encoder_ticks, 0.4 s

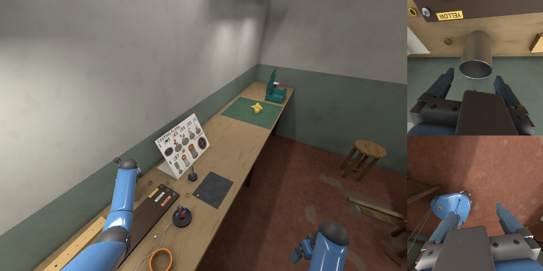R joints 33 -1 111 0 -110 -33, 368 -402 121, 0 0 -100, 0 -100 0, 94. L joints 13 36 60 -15 -71 -148, 708 418 164, 36 34 -87, -69 73 0, 94. Torso joints 830. Base. Camera 118 2 911, 80 1 -60, 2 -100 0
2423,2039,3308,2048,797,1673,94,2195,2456,2732,1872,1244,367,94,830,0,0,2048

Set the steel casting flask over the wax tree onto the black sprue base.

2422,2040,3307,2047,797,1673,94,2200,2463,2710,1876,1264,364,94,830,0,0,2048
